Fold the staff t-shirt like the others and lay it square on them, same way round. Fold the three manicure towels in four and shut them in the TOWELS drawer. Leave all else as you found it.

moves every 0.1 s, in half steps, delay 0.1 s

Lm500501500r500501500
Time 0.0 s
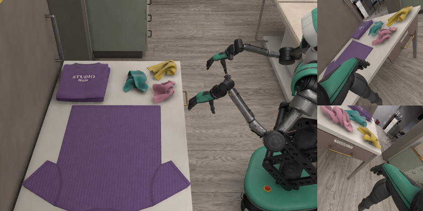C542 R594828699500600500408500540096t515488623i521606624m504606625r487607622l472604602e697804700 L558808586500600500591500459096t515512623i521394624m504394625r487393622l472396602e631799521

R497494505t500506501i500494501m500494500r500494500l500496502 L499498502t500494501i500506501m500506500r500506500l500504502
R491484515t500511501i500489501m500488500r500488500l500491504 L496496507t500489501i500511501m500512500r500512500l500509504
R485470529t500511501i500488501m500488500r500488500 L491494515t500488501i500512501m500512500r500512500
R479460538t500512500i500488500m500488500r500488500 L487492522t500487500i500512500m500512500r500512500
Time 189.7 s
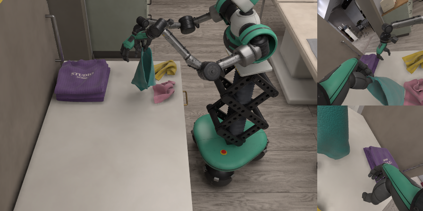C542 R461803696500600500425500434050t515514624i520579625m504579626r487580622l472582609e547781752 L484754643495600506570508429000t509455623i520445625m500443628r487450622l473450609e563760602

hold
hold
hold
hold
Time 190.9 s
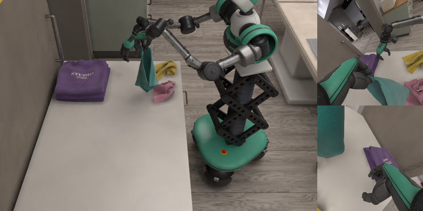C542 R461803696500600500425500434050t515514624i520579625m504579626r487580622l472582609e547781752 L484754643495600506570508429000t509455623i520445625m500443628r487450622l473450609e563760602

hold
hold
hold
hold
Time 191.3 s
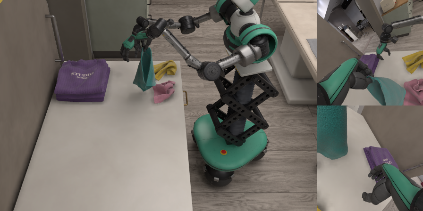C542 R461803696500600500425500434050t515514624i520579625m504579626r487580622l472582609e547781752 L484754643495600506570508429000t509455623i520445625m500443628r487450622l473450609e563760602

hold
hold
hold
hold
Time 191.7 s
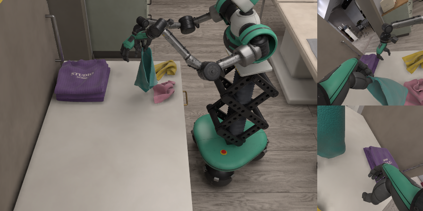C542 R461803696500600500425500434050t515514624i520579625m504579626r487580622l472582609e547781752 L484754643495600506570508429000t509455623i520445625m500443628r487450622l473450609e563760602

hold
R513496509500502500500 L509496496500498500500
R526492520500506500500 L516492490500494500500
R541488533500512500500 L525486483500492500500
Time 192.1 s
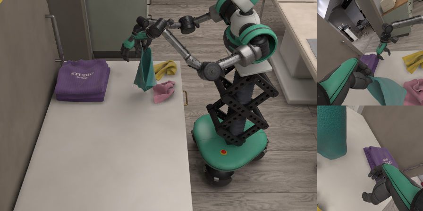C542 R462803696500600500425500434050t515514624i520579625m504579626r487580622l472582609e547781753 L484754642495600506570508429000t509455623i520445625m500443628r487450622l473450609e563761602

R552486540500514500500 L532482479500490500500
R557486543500514500500 L535480476500488500500
R557484543500514498500 L535482476500488500500
R557484545500516498500 L533484477500488500500
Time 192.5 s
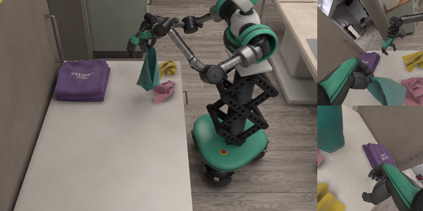C542 R472800704499600500419500441050t515514624i520579625m504579626r487580622l472582609e554787763 L490751638494600506575508434000t509455623i520445625m500443628r487450622l473450609e566762597

R557486545500516498500 L533482477498488500500
R555486546500514498500 L533482477498488500500
R555484546500514500500 L533482477500490500500
R557486545500514500500 L533482477500490500500
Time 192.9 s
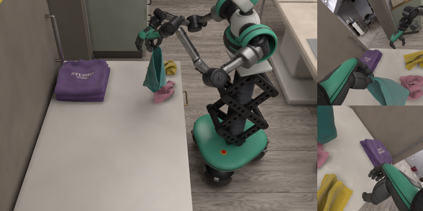C542 R485797713500600500413500451050t515514624i520579625m504579626r487580622l472582609e561790773 L497747633493600505580509441000t509455623i520445625m500443628r487450622l473450609e569764592

R557486543500516498500 L533482477500488500500e521490468
R557486545500516498500 L533482477500488498500e527482460
R557484543500514498500 L531482477500488500500e529480460
R546488536500512498500 L526484481500490500500e525484467
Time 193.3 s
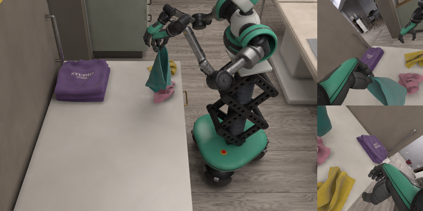C542 R497794722499600500408499461050t515514624i520579625m504579626r487580622l472582609e570791783 L504744628493600504585509448000t509455623i520445625m500443628r487450622l473450609e574762586

R532492527501508498500 L519490487e519488477
R516496514 L509494494
R503498505500502500500 L501496498500498500500
R500500500 L500500500
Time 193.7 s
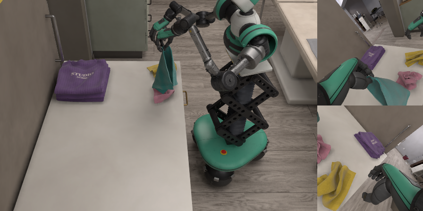C542 R504792728499600500406500466050t515514624i520579625m504579626r487580622l472582609e576790788 L509742625492600504587509452000t509455623i520445625m500443628r487450623l473450609e578759581

hold
hold
hold
hold
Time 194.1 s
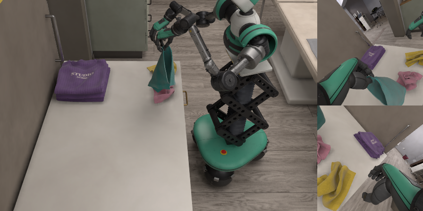C542 R504792728499600500406499467050t515514624i520579625m504579626r487580622l472582609e576790788 L509742625492600504587509452000t509455623i520445625m500443628r487450623l473450609e578759581

hold
hold
B500501500
B500505499
